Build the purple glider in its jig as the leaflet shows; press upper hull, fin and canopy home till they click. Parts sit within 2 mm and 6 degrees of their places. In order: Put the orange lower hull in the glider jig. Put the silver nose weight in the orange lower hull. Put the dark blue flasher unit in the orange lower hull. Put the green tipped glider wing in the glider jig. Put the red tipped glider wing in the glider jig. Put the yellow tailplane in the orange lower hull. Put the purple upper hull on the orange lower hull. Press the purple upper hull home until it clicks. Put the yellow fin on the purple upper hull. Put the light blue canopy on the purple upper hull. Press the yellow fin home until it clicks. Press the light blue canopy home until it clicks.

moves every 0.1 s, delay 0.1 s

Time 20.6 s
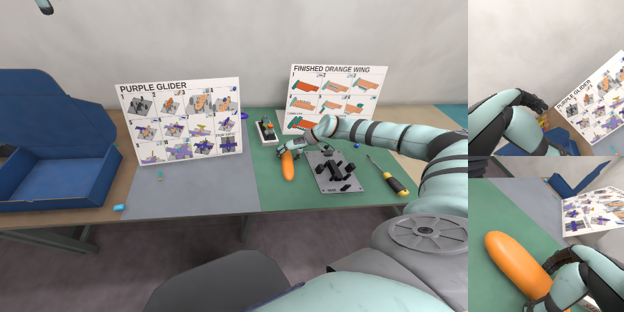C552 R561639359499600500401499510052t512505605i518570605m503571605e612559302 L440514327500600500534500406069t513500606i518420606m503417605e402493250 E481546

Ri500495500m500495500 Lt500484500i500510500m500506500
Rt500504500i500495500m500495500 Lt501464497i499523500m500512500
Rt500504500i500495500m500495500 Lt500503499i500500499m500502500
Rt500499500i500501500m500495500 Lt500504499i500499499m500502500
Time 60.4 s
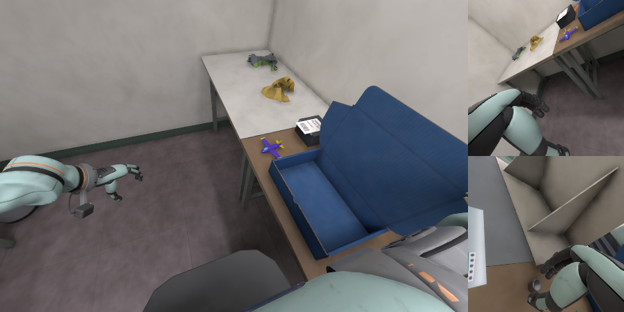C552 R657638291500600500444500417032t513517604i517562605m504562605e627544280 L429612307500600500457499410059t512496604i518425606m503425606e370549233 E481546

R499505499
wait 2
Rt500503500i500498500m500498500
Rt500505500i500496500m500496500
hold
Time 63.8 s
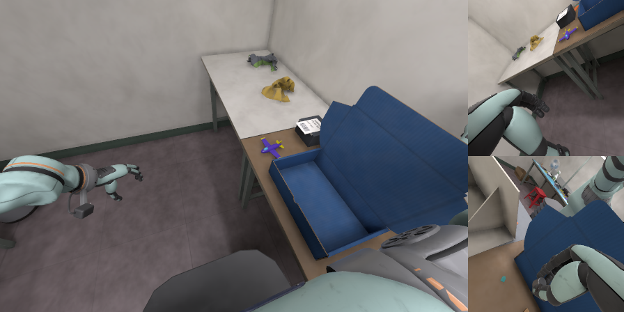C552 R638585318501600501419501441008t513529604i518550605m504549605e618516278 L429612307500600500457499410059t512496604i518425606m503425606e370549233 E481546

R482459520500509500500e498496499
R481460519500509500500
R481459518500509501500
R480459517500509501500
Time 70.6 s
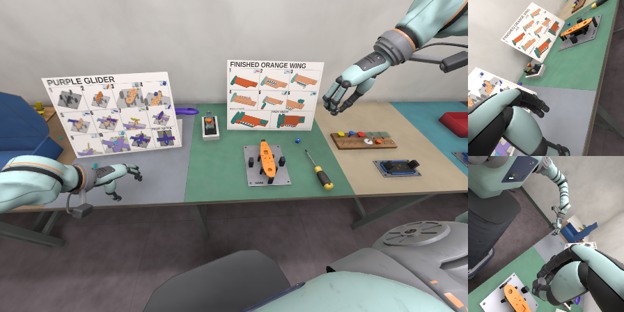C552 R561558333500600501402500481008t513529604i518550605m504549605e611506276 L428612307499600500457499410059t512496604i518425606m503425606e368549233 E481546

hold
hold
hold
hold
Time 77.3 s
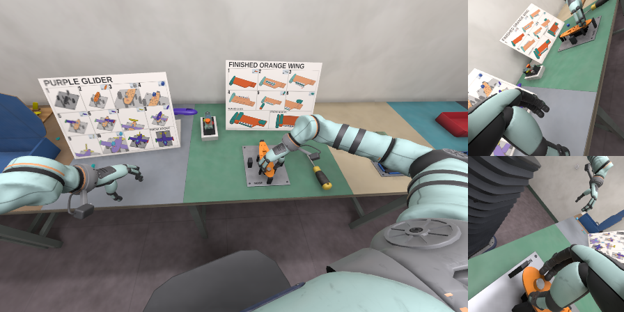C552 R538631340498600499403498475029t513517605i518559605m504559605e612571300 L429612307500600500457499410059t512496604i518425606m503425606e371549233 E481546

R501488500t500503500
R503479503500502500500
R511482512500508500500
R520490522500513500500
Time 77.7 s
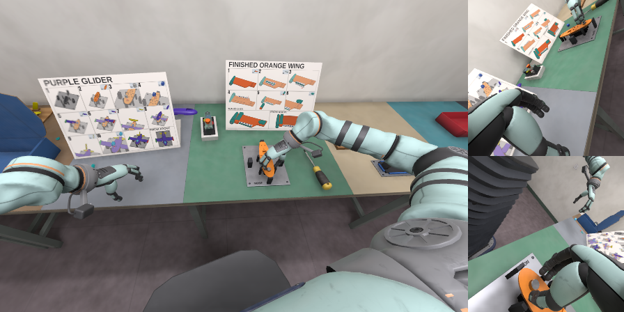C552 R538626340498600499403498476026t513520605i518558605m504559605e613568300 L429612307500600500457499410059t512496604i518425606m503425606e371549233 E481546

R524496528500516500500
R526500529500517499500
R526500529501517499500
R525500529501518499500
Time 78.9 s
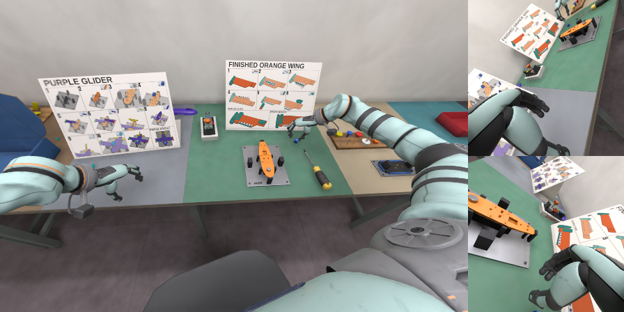C552 R570626379499600499413499549026t513520605i518558605m504559605e612568301 L429612307500600500457499410059t512496604i518425606m503425606e371549233 E481546

R516508518501511499500
R508513509501506499500
R502510503
hold
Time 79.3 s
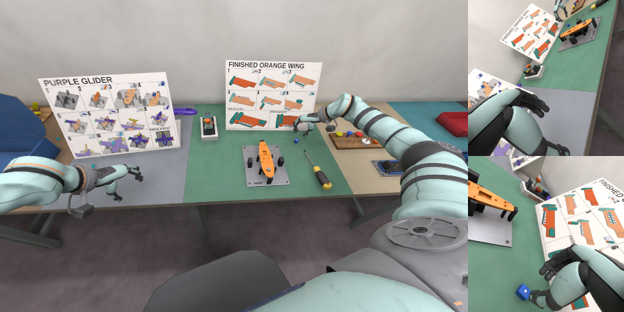C552 R577629388499600500423500563026t513520605i518558605m504559605e608570305 L429612307500600500457499410059t512496604i518425606m503425606e371549233 E481546

hold
hold
hold
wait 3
R499505498t500497500i500503500m500503500
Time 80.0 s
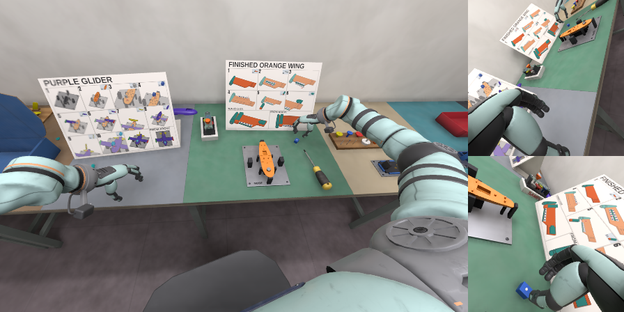C552 R577631388500600500423500564026t513520605i518558605m504559605e607571305 L429612307500600500457499410059t512496604i518425606m503425606e371549233 E481546

R499513498
R499515499500499500500i500503500
R499514499
R500513499
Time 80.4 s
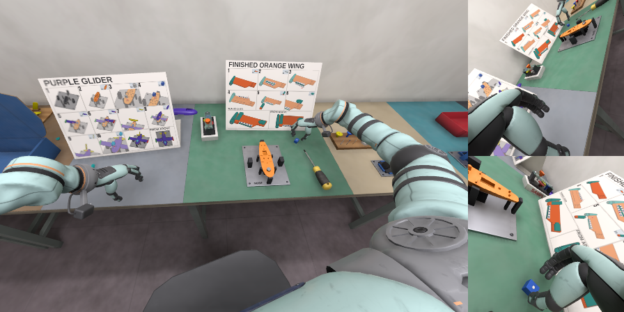C552 R577636388500600500422500563031t512517605i518561605m504561605e605574305 L429612307500600500457499410059t512496604i518425606m503425606e371549233 E481546

R500511498
R499505498
hold
hold
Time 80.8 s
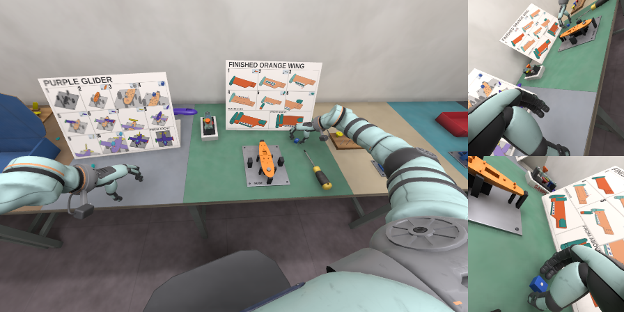C552 R577641388500600500422500563032t512517605i518562605m504562605e604576306 L429612307500600500457499410059t512496604i518425606m503425606e371549233 E481546

R500498499t500504500i500497500m500497500
Rt500506500i500495500m500495500
Ri500495500
Rt500505500i500495500m500495500
Rt500504500i500495500m500495500
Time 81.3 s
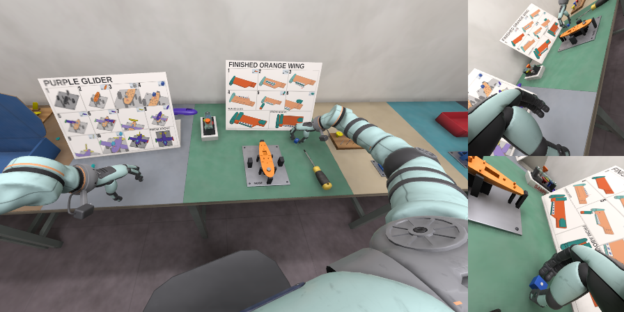C552 R577641388500600500422500563022t513522605i518557605m504557605e604576306 L429612307500600500457499410059t512496604i518425606m503425606e371549233 E481546

Rt500504500i500495500m500495500
Rt500504500i500495500m500495500
Rt500504500i500495500m500495500
Rt500500499i500499500m500497500
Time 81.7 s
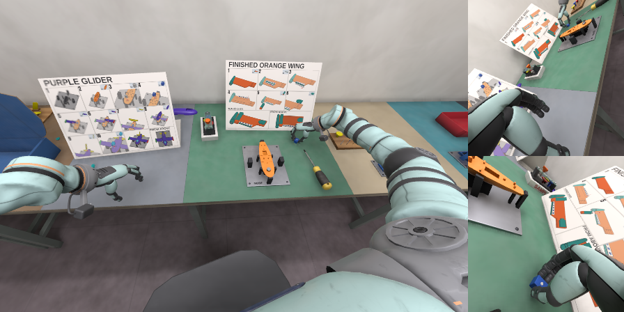C552 R577641388500600500422500563014t513526605i518552606m504552606e604576306 L429612307500600500457499410059t512496604i518425606m503425606e371549233 E481546

Rt501508497i500495498m500498498
Rt502517494i499491496m500496497
Rt502523492i499487495m500494497
R500496499
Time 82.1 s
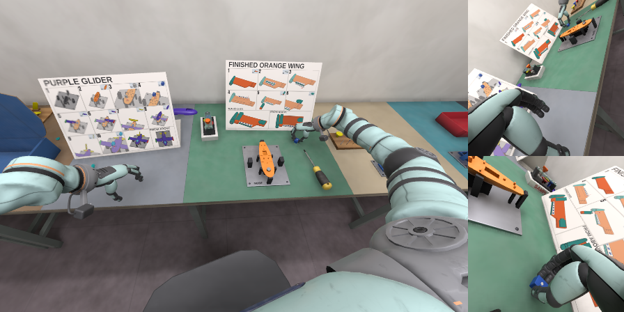C552 R577641388500600500422500563011t513527604i517551605m504551605e604576306 L429612307500600500457499410059t512496604i518425606m503425606e371549233 E481546

R500488499i500487495
R499479499t502519493m500493497e505494499
R499475498
R499474497
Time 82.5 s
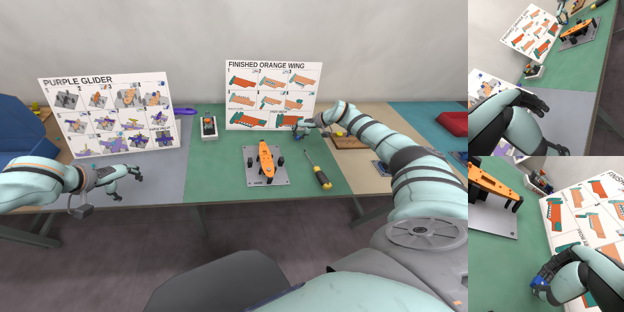C552 R577635388500600500422500563011t513528604i518551605m503551605e605574305 L429612307500600500457499410059t512496604i518425606m503425606e371549233 E481546

R496473496500498500500
R490474493500495500500
R480483486500489500500
R470492479500484500500
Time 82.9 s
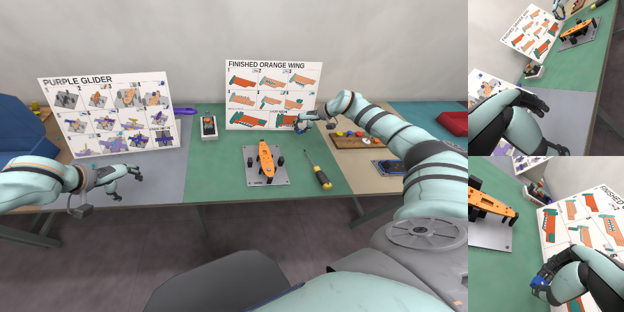C552 R574624386500600500419500559011t513528604i518551605m503551605e609569304 L429612307500600500457499410059t512496604i518425606m503425606e371549233 E481546

R466496477500483501500
R465497476500482501500
R465497476500481500500
R465497476500481500500
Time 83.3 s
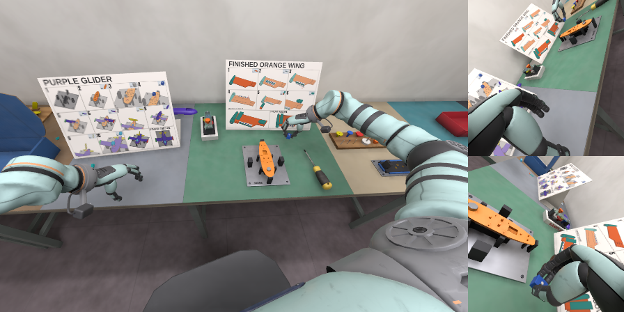C552 R559623376500600501406500535011t513528604i518551605m503551605e610568303 L429612307500600500457499410059t512496604i518425606m503425606e371549233 E481546

R466497476499482501500
R466496477500482501500
R466497477500482501500
R468498479499484500500
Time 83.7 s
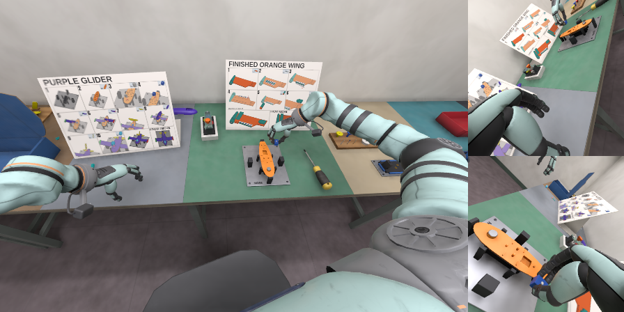C552 R544623366500600501400500508011t513528604i518551605m503551605e608568305 L429612307500600500457499410059t512496604i518425606m503425606e371549233 E481546

R478504484499488500500
R487509491500493501500
R494507495
R499502498500499500500
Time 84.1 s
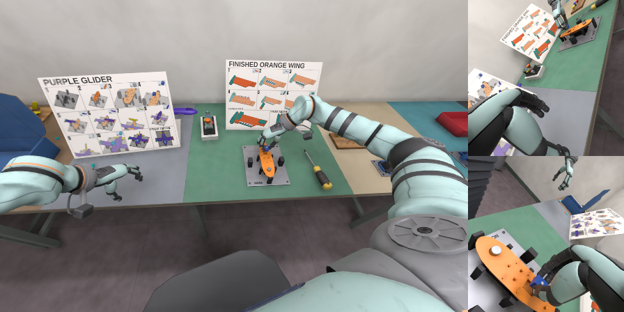C552 R536625360499600500400499492011t513528604i518551605m503551605e604571308 L429612307500600500457499410059t512496604i518425606m503425606e371549233 E481546

hold
hold
R500499499497500503500
R501500500495500506500
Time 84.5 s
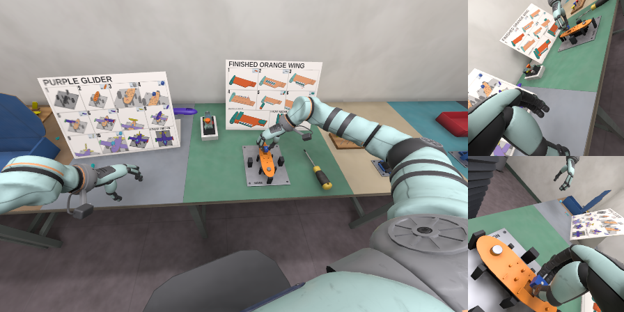C552 R536626360499600499400499492011t513528604i518551605m503551605e603571308 L429612307500600500457500410059t512496604i518425606m503425606e371549233 E481546

R502501501493500508500
R502502501492500509500
R502502500492500509500
R502502500492500508500
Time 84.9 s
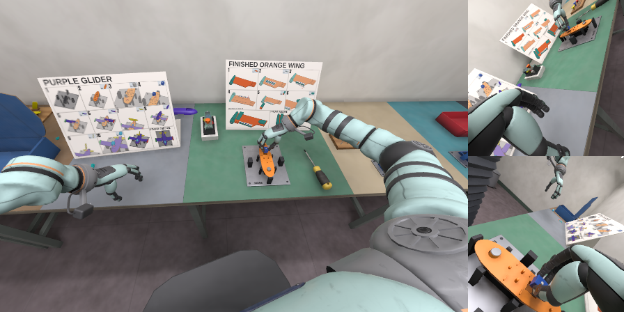C552 R536627360487598488401486492011t513528604i518551605m503551605e601574309 L429612307500600500457499410059t512496604i518425606m503425606e371549233 E481546

R501501501493500507500
R501500500495500505500
R501499499498500503500
hold
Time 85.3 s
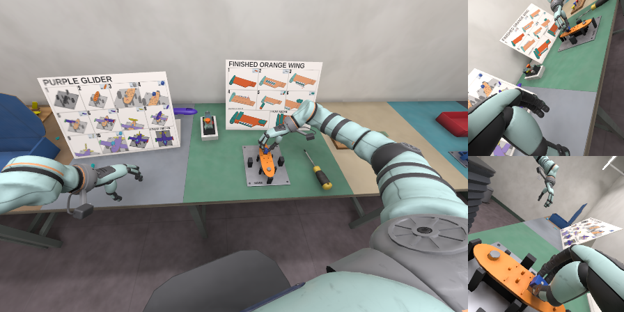C552 R536628361477595479403476494011t513528604i518551605m503551605e599577310 L429612306500600500457499410059t512496604i518425606m503425606e371549233 E481546

R500499499500500500500
hold
hold
hold
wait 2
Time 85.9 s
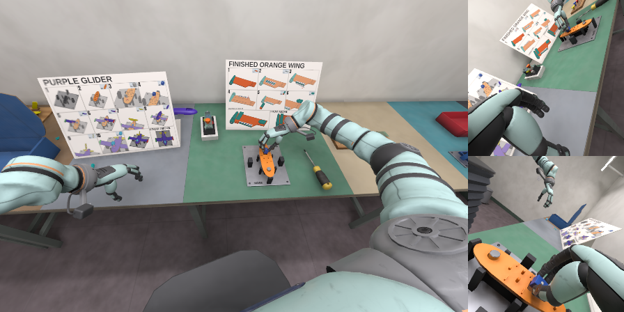C552 R536628361477595479403475494011t513528604i518551605m503551605e598577310 L429612307500600500457499410059t512496604i518425606m503425606e371549233 E481546

R501499498
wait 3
R500499499
R500500499500499501500
R500501499
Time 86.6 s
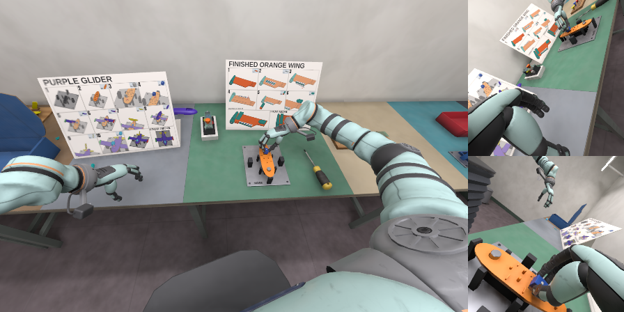C552 R537628361477595479403475494011t513528604i518551605m503551605e598577310 L429612307500600500457499410059t512496604i518425606m503425606e371549233 E481546

R500500500501500500500
R500499499504500497500
R498499498507500492500
R497499497509500489500
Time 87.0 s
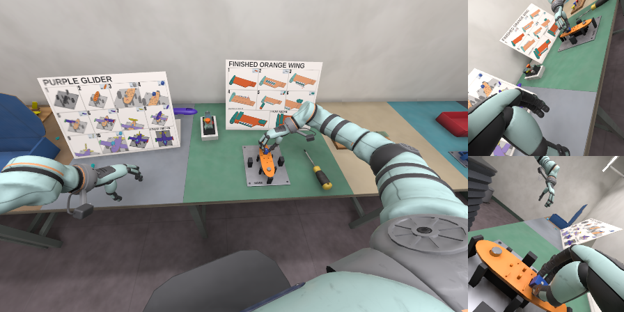C552 R537629361478596481403476493011t513528604i518551605m503551605e599577309 L429612306500600500457499410059t512496604i518425606m503425606e371549233 E481546

R497499496510500488500t501519492i499486494
R498500497509500491500
R499500498505500495500
R499500498
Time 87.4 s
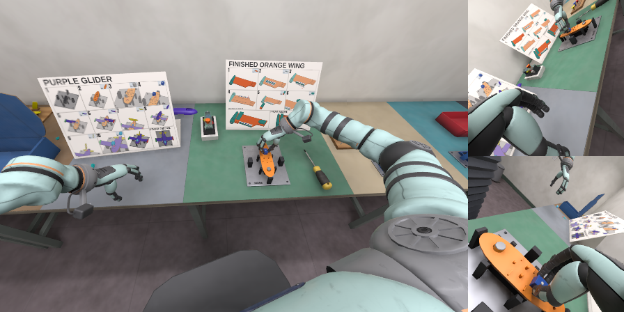C552 R536630361494600495401493491010t512528604i518550605m503551605e602574309 L429612307500600500457500410059t512496604i518425606m503425606e371549233 E481546

R500500498
hold
R500499499
hold
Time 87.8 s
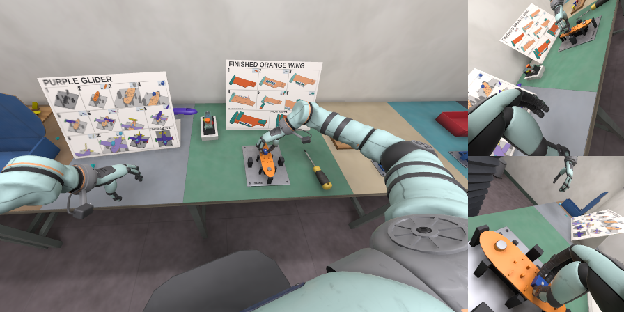C552 R536630360495600496401495491010t512528604i518550605m503551605e602574308 L429612307500600500457499410059t512496604i518425606m503425606e371549233 E481546

hold
Rt502515495i499490496m501494497
Rt501505499i499497499m500498499
Rt500499500i500501500m500501500
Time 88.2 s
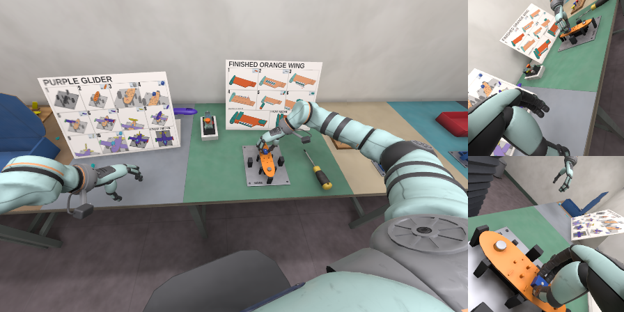C552 R536630360495600496401495491011t512527604i518550605m503551605e602574309 L429612307500600500457499410059t512496604i518425606m503425606e371549233 E481546

Rt500499500i500501500
Rt500498500i501502500m500502500
Rt500498500i500502500m500503500
Rt500495500i500505500m500506500
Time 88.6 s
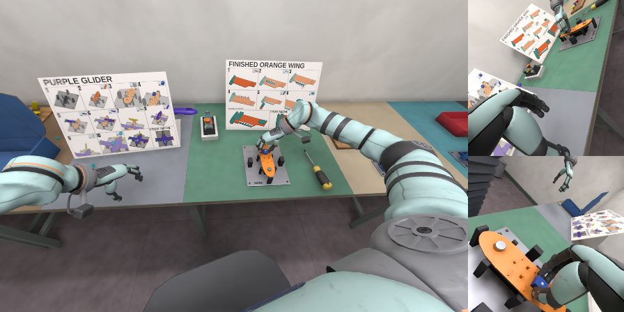C552 R536630360495600496401495491015t512525604i518553605m503553605e602574309 L429612307500600500457500410059t512496604i518425606m503425606e371549233 E481546

Rt500494500i500505500m500507500
Rt501493500i500504500m500507500
Rt501494500
R500497499
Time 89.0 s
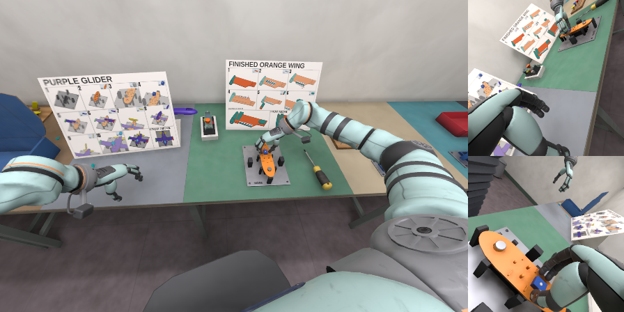C552 R536630360495600496401495491026t512520604i518558605m503560605e602574309 L429612307500600500457500410059t512496604i518425606m503425606e371549233 E481546

R500489499t501497501
R500478499t500505500i499497500m501500500
R500472498t501515497i499492498m500496499
R501470496500499500500t500502500i500501500m500499500
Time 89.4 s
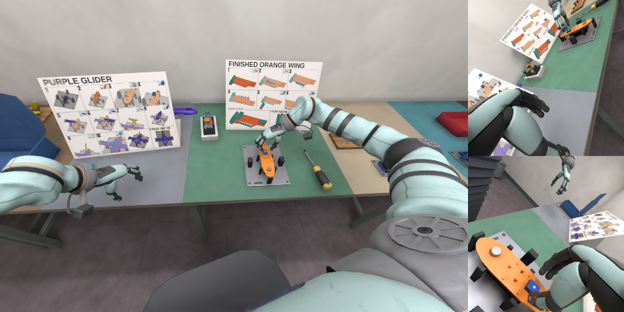C552 R536625360495600496401495491027t513519604i518557605m504561605e603572309 L429612306500600500457499410059t512496604i518425606m503425606e371549233 E481546

R502468488500496500500t500503500i500499500m500499500
R505467478500493500500t499494502i500505501m500499501
R508468468501490500500m500499501
R510469461501487500500e518481485
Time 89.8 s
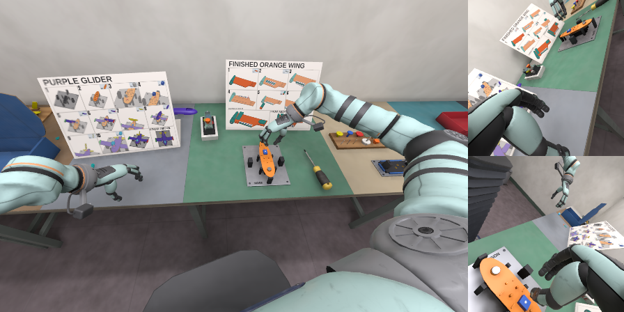C552 R538611354496600497402495483023t513523604i518556605m503559605e607564307 L429612306500600500457499410059t512496604i518425606m503425606e371549233 E481546

R510469457500486500500
R510469457500486499500i500501500
R510470458500486499500
R510470458500486500500
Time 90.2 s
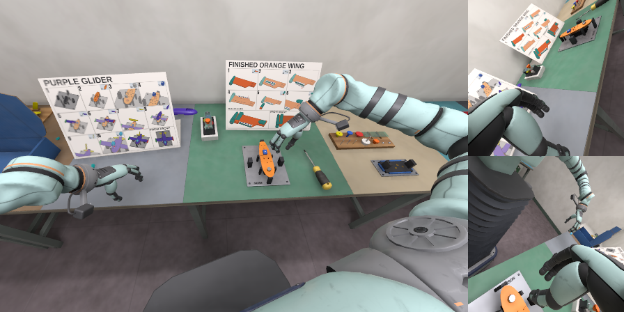C552 R542598336498600498407497463025t513521605i518558605m503559606e616554300 L429612307500600500457499410059t512496604i518425606m503425606e371549233 E481546

R510469457500486500500
R511469457500486500500
R511470459500486500500
R509472461500487500500
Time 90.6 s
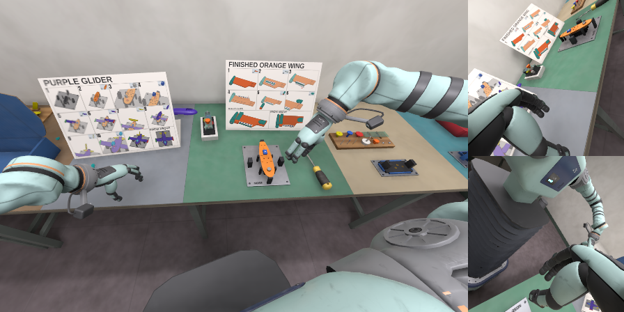C552 R547585318498600499417498445026t513520605i518559605m503559606e621537290 L429612307500600500457499410059t512496604i518425606m503425606e371549233 E481546

R507477468499490500500
R505484477499493500500
R503491488
hold
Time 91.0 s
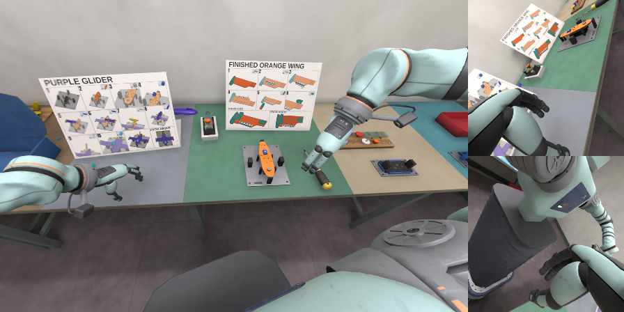C552 R550577307499600499424499435026t513520605i518559605m503559606e618515279 L429612307500600500457500410059t512496604i518425606m503425606e371549233 E481546

hold
hold
hold
hold
B501501501
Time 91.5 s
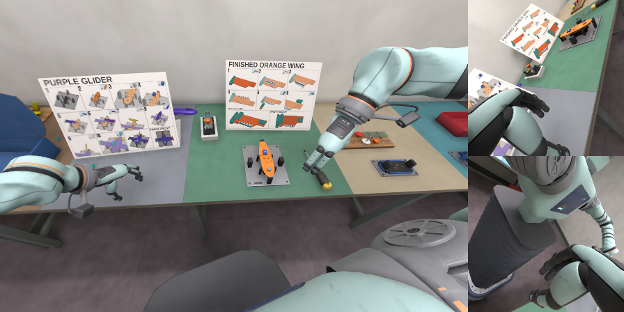C552 R550577306499600499425498434026t513520605i518559605m503559606e618514278 L429612307500600500457499410059t512496604i518425606m503425606e371549233 E481546

B504504505
B508509510
B513515516
B518520521
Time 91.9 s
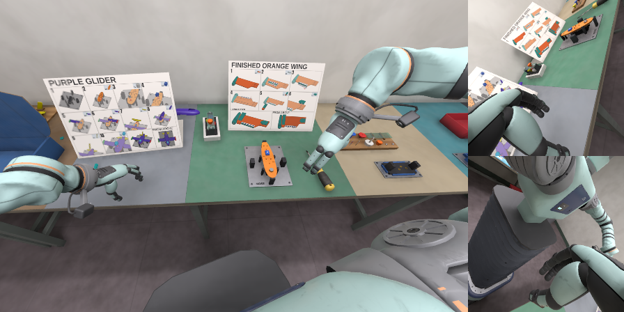C552 R550577307498600499425498434026t513520605i518559605m503559606e616514279 L428612307499600500457499410059t512496604i518425606m503425606e369550234 E481546

B522524526
B525528531
B529533535
B532537539
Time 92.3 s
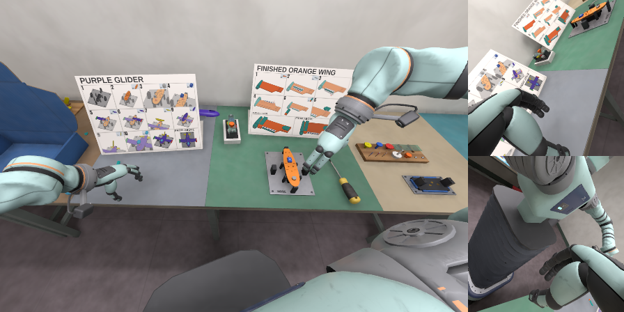C552 R550577307499600498425498434026t513520605i518559605m503559606e617515278 L428612307500600500457499410059t512496604i518425606m503425606e370549233 E481546

B535540543
B538544547
B540547550
B542549553
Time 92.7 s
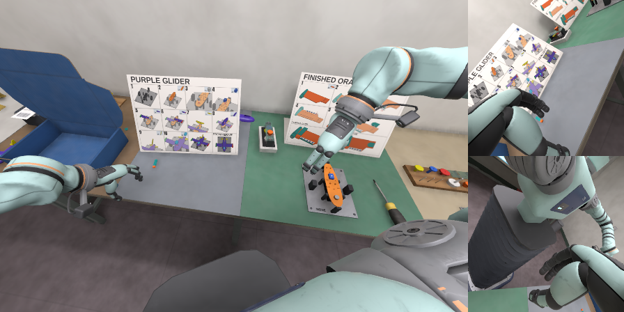C552 R550577307498600498425498434026t513520605i518559605m503559606e617514278 L428612307499600500457499410059t512496604i518425606m503425606e370549233 E481546

B543551554
B545553556
B546554557
B546555558
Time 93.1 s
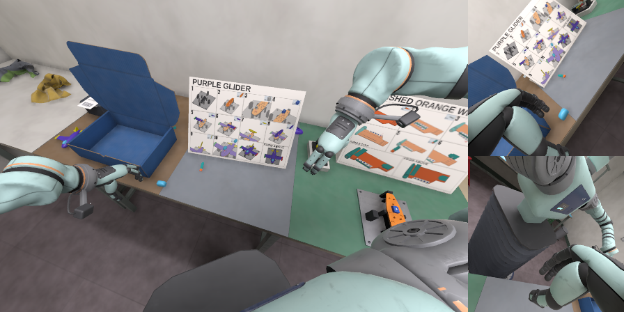C552 R550577306498600498425498434026t513520605i518559605m503559606e617514277 L429612307500600500457499410059t512496604i518425606m503425606e370549233 E481546

B546555558
B546554558
B545554557
B544552555
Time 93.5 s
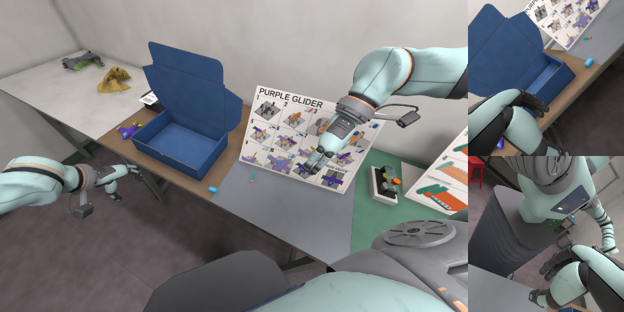C552 R550577306499600498425498434026t513520605i518559605m503559606e618514277 L429612307500600499457499410059t512496604i518425606m503425606e371549232 E481546

B542550553
B540548551
B539546548
B536542545
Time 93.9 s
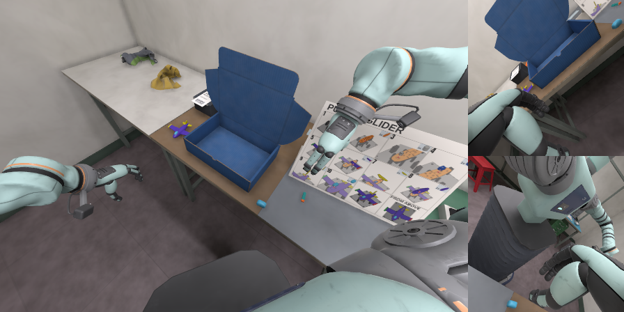C552 R550577306499600498425498434026t513520605i518559605m503559606e618514277 L429612306500600500457499410059t512496604i518425606m503425606e371549232 E481546

B533538542
B530535537
B527531533
B523526528
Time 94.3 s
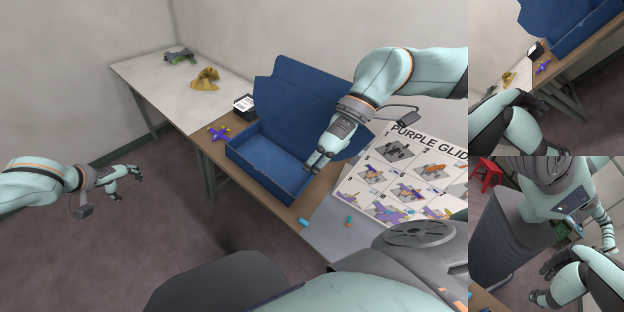C552 R550577306499600498425498434026t513520605i518559605m503559606e618514277 L429612306500600500457500410059t512496604i518425606m503425606e371549232 E481546

B519521523
B515516518
B511512513
B507507508
